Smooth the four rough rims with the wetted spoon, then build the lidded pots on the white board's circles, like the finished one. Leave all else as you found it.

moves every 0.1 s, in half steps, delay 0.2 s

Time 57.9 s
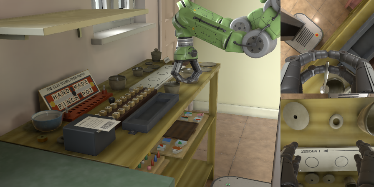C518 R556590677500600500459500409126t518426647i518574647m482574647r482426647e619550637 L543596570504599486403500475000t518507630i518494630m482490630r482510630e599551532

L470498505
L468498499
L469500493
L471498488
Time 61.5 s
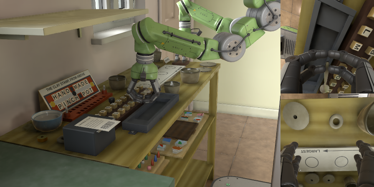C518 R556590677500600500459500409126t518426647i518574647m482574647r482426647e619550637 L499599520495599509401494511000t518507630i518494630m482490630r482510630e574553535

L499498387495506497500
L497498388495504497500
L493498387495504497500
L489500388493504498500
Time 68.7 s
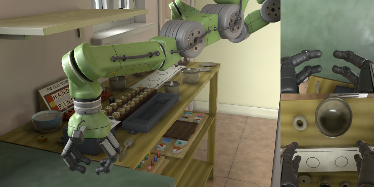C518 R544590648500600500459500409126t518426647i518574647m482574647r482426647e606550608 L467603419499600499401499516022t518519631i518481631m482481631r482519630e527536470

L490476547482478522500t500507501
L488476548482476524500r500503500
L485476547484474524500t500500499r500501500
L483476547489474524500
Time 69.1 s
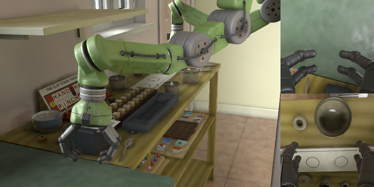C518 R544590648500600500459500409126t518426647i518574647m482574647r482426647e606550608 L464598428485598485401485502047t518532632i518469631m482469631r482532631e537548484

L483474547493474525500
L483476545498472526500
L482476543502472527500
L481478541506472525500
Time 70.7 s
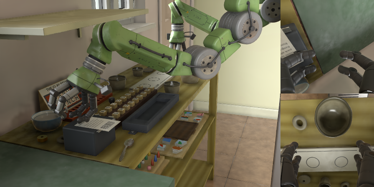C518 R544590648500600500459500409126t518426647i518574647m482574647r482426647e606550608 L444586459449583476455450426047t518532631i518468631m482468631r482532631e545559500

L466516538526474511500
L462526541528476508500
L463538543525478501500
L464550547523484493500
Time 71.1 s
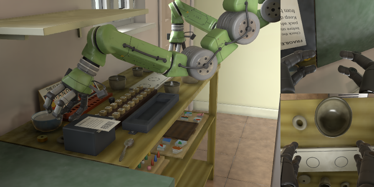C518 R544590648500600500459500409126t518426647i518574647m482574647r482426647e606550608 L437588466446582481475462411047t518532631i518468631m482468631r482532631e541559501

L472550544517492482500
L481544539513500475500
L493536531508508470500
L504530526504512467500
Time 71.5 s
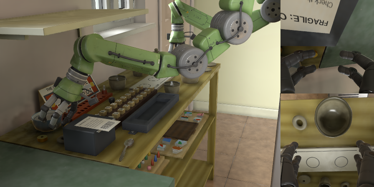C518 R544590648500600500459500409126t518426647i518574647m482574647r482426647e606550608 L430599476455588488482477404047t518532631i518468631m482468631r482532631e531556501

L513522521504514465500
L519518519506516465500
L522518518506516465500
L522516516506514467500
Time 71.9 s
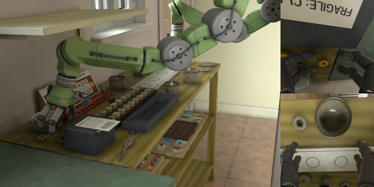C518 R544590648500600500459500409126t518426647i518574647m482574647r482426647e606550608 L431606481476597495469487406047t518532631i518468631m482468631r482532631e521548500

L519512513504512474500
L515506508502508480500
hold
hold
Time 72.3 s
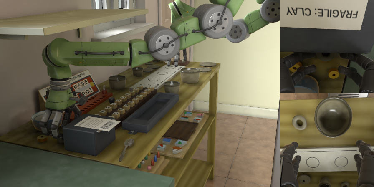C518 R544590648500600500459500409126t518426647i518574647m482574647r482426647e606550608 L435609484497600499459498409047t518532631i518468631m482468631r482532631e513541499

L504498501500500500500
hold
L503500501
L504510499
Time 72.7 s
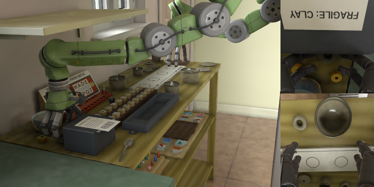C518 R544590648500600500459500409126t518426647i518574647m482574647r482426647e606550608 L436610484500600500458500409047t518532631i518468631m482468631r482532631e512540499

L504518499
L504522499
L502520499
L502514499
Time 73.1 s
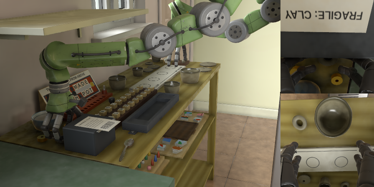C518 R544590648500600500459500409126t518426647i518574647m482574647r482426647e606550608 L436612484500600500458500409047t518532631i518468631m482468631r482532631e512540499

L502506499
hold
hold
L503498501
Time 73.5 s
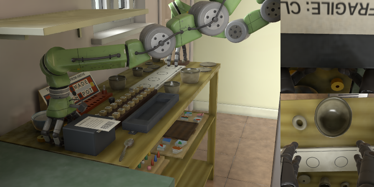C518 R544590648500600500459500409126t518426647i518574647m482574647r482426647e606550608 L436615484500600500458500409047t518532631i518468631m482468631r482532631e511541499

hold
Lt500498500i500502500m500502500r500497500
L503500501t500496500i500504500m500504500r500495500
Li500505500r500495500
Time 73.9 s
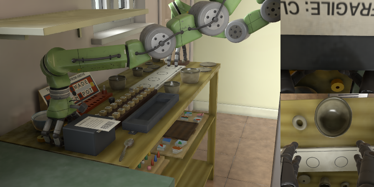C518 R544590648500600500459500409126t518426647i518574647m482574647r482426647e606550608 L436616484500600500458500409047t518532631i518468631m482468631r482532631e511541499

L502500499t500494500i500505500m500506500r500495500
L502500499t500495500i500505500m500505500r500495500
L502496499i500505500m500505500r500495500
L503492501t500503500i500502500m500501500r500495500
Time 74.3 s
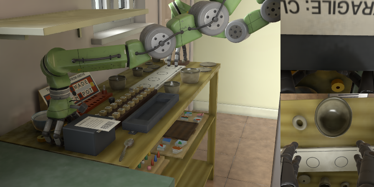C518 R544590648500600500459500409126t518426647i518574647m482574647r482426647e606550608 L436616484500600500458500409036t518526631i518474631m482473631r482526631e511541499

L503490501t500501499i500503499m500503499r500497499
L503486501t500498498i500506497m500507497r500495497
L505474509501500502500r500494497
L505464522499498504500
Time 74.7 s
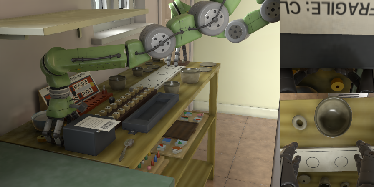C518 R544590648500600500459500409126t518426647i518574647m482574647r482426647e606550608 L436615484500600500458500409035t518527631i518475631m482475631r482524631e512541499

L509464548499498511500m500505498
L514472573501496516500
L527478592502496520500
L536482602502496520500t500497499i500506498m500506498r500492497
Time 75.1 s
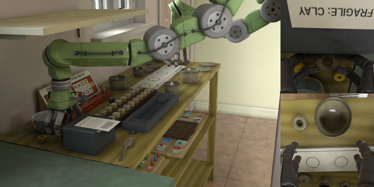C518 R544590648500600500459500409126t518426647i518574647m482574647r482426647e606550608 L437609491494600500459497409033t518526630i518477630m482476630r482524631e519546503

L545486605503498522500t500496499m500507498
L550486602503500522500i500507497m500507497r500491496
L554488598504500520500
L556488598503500518500
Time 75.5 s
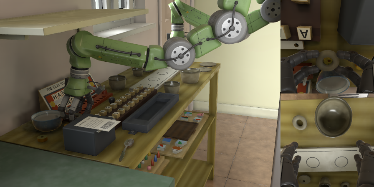C518 R544590648500600500459500409126t518426647i518574647m482574647r482426647e606550608 L444605511479598500462492408032t518525630i518477630m482476630r482524631e536557512

L558488597503500516500
L561488594503502516500
L560488592504502513500
L562488592505502509500
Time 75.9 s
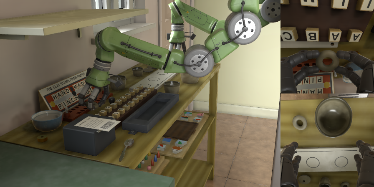C518 R544590648500600500459500409126t518426647i518574647m482574647r482426647e606550608 L455602532466594502464488408032t518525630i518477630m482476630r482524630e551563517

L564488591502502508500
L567490588502502506500
L567492588e527498506
L567494588502502499500e518494509
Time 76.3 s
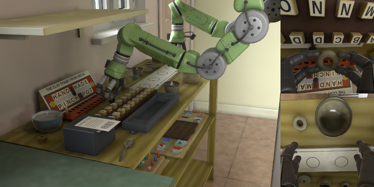C518 R544590648500600500459500409126t518426647i518574647m482574647r482426647e606550608 L468600551459591504463487408032t518525630i518477630m482476630r482524630e561565518

L567496588499504498500e510494513
Re500502500 L567500588499504496500e503496518
L565502589500504492500
L563504589501502489500
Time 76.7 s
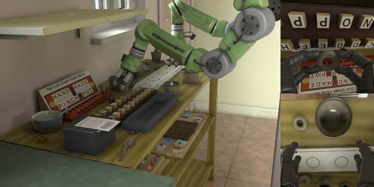C518 R544590648500600500459500409126t518426647i518574647m482574647r482426647e606550608 L481599569459591504462487409032t518525630i518477630m482476630r482524630e564564521

L558504593500502485500
L553508595498502482500
L542512600497502476500
L533516601497500470500
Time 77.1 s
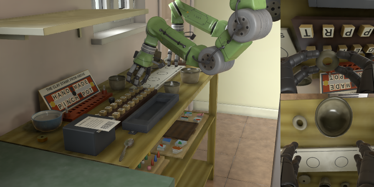C518 R544590648500600500459500409126t518426647i518574647m482574647r482426647e606550608 L494600589466594503460489409032t518525630i518477630m482476630r482524630e561562530

L523520600498500465500
L514526592499500465500
L507522569499500471500
L502516546500500479500
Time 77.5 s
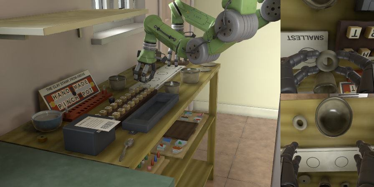C518 R544590648500600500459500409126t518426647i518574647m482574647r482426647e606550608 L501605610487599500458495409032t518525630i518477630m482476630r482524630e550554549

L500508521t500496497i500506498m500506498
L501500504
L501498497
L499498498502500499500
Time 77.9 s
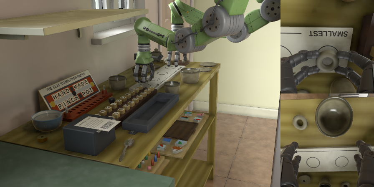C518 R544590649500600500459500409126t518426647i518574647m482574647r482426647e606550608 L502608619500600499458499409032t518525630i518477630m482476630r482524630e546550555

hold
hold
L497508497
L496516495
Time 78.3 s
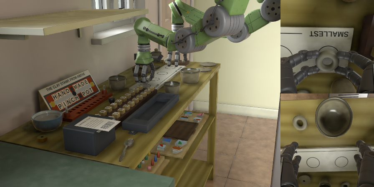C518 R544590648500600500459500409126t518426647i518574647m482574647r482426647e606550608 L502608619500600500458500409032t518525629i518477630m482476630r482524630e546550555

L498518494
L499514496
L501512497
L501506497
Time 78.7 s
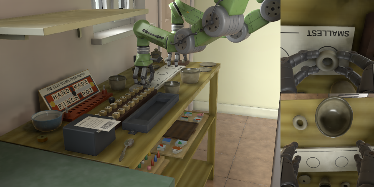C518 R544590648500600500459500409126t518426647i518574647m482574647r482426647e606550608 L501611618500600500458500409032t518525629i518477630m482476630r482524630e545551555

L501502497
hold
hold
hold
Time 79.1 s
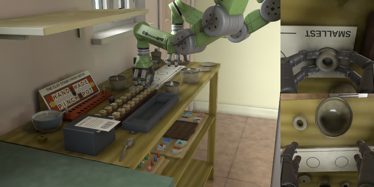C518 R544590648500600500459500409126t518426647i518574647m482574647r482426647e606550608 L501613618500600500458500409032t518525629i518477630m482476630r482524630e545551555

hold
hold
L499498496
L498498494
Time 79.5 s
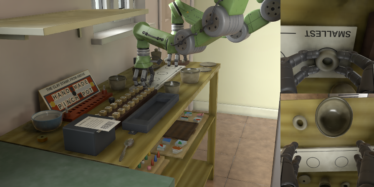C518 R544590648500600500459500409126t518426647i518574647m482574647r482426647e606550608 L501613618500600500458500409032t518525629i518477630m482476630r482524630e545551555

hold
hold
hold
Lt500498499i500503499m500504499r500496498
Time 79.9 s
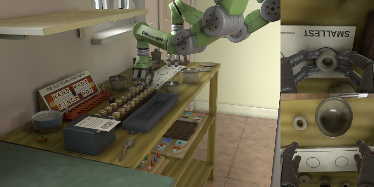C518 R544590648500600500459500409126t518426647i518574647m482574647r482426647e606550608 L501613618500600500458500409032t518525629i518477630m482476630r482524630e545551554

Lt500501500i500501500m500501500r500499500
Li500499500m500499500r500501500
Lt500502500i500498500m500498500r500501500
Lt500502500i500498500m500498500r500502500
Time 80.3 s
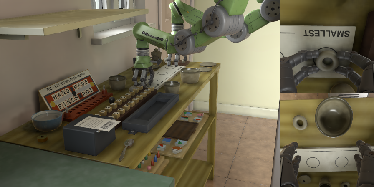C518 R544590648500600500459500409126t518426647i518574647m482574647r482426647e606550608 L501613618500600500458500409034t518526629i518476630m482476630r482525630e545551554

Lt500503500i500497500m500497500r500502500
Lt500505501i500493500m500494500r500506500
Li500494500
Lt500502501
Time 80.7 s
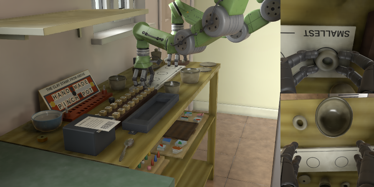C518 R544590648500600500459500409126t518426647i518574647m482574647r482426647e606550608 L501613618500600500458500409040t518529629i518473630m482473631r482527631e545551554

hold
hold
hold
L501486497
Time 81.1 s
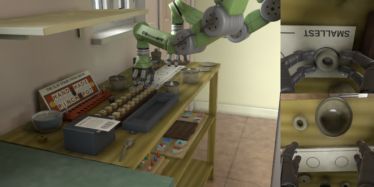C518 R544590648500600500459500409126t518426647i518574647m482574647r482426647e606550608 L501613618500600500458500409048t518532630i518468630m482468631r482532631e545551554

L502474499
L497466509
L491464519
L483456534
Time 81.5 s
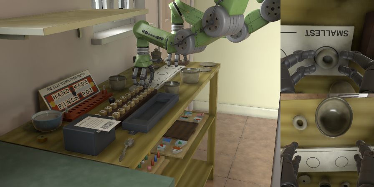C518 R544590648500600500459500409126t518426647i518574647m482574647r482426647e606550608 L501610618500600500458500409048t518532631i518468630m482468631r482532631e545550555

L480452542
L481456539
L487468527
L495484512
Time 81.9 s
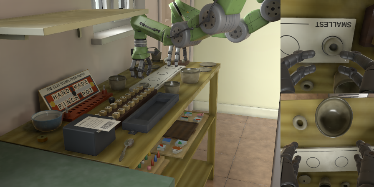C518 R544590648500600500459500409126t518426647i518574647m482574647r482426647e606550608 L497601626500600500458500409048t518532631i518468630m482468631r482532631e540541563

hold
hold
hold
hold
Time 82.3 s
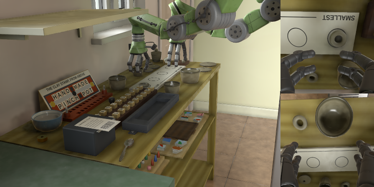C518 R544590648500600500459500409126t518426647i518574647m482574647r482426647e606550608 L496598629500600500458500409048t518532631i518468630m482468631r482532631e540539565

B500495500
B500487500
B500477500
B500468500
